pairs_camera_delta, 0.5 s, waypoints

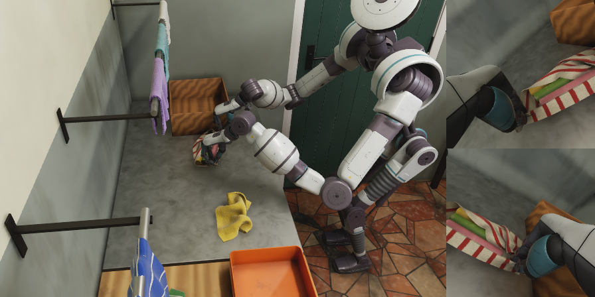R -4 -92 1849, -7 79 61, -98 -17 10, 0, tips 20 49 153, 30 61 155, 6 60 154. L -43 45 1669, -5 79 61, 98 14 -10, 0, tips 20 -47 153, 26 -64 155, 6 -61 153. Base. Camera 1913, -1 -80 -60

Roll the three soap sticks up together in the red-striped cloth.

R: position x=-25 y=-24 z=-18 rotation rx=+0.2 ry=-4.7 rz=+0.6 thumb thumb_x=+5 thumb_y=+26 thumb_z=-10 index index_x=-1 index_y=-16 index_z=-8 middle middle_x=+0 middle_y=-7 middle_z=-4 | L: position x=-15 y=-17 z=-19 rotation rx=+0.2 ry=-4.6 rz=+0.8 thumb thumb_x=+5 thumb_y=-25 thumb_z=-10 index index_x=+3 index_y=+18 index_z=-8 middle middle_x=+1 middle_y=+6 middle_z=-3 | base forward=+0 left=+0 turn_left=+0.0
